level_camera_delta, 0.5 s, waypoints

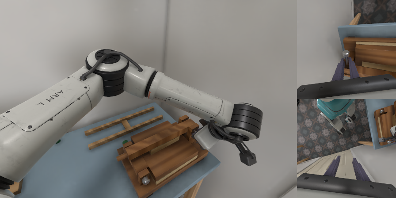R 356 201 18, 0 100 0, -11 0 99, 50. L 191 404 358, -1 81 59, -81 34 -48, 17. Base. Camera 529, 0 56 83, 100 0 0

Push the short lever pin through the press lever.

R501500499500499500500 L495470490492503496500 B500500500
